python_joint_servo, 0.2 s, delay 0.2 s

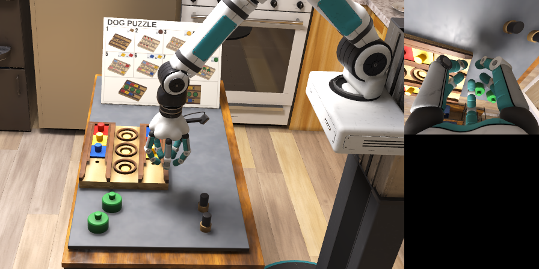R joints -10 39 104 -1 37 -41, 581 94 129, 1 -1 -100, 62 79 0, 35, tips 0 -26 146, 24 -8 147, 15 21 147, -15 20 147, -24 -7 146. Torso joints 839. Base. Camera 668 1356 1033, -12 -83 -54, -99 8 9
arm.servo_j([-0.179, 0.676, 1.820, -0.010, 0.638, -0.716])
arm.gripper.move(0.035)
arm.move_thumb(0.000, -0.026, 0.146)
arm.move_index(0.024, -0.008, 0.147)
arm.move_middle(0.015, 0.021, 0.147)
arm.move_ring(-0.015, 0.020, 0.147)
arm.move_little(-0.024, -0.007, 0.146)
torso.move(0.839)
base.move(0.000, 0.000, 0.000)

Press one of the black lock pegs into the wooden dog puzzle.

arm.servo_j([-0.328, 0.612, 2.027, 0.002, 0.500, -0.589])
arm.gripper.move(0.036)
arm.move_thumb(0.000, -0.027, 0.146)
arm.move_ring(-0.015, 0.021, 0.147)
arm.move_little(-0.024, -0.007, 0.147)
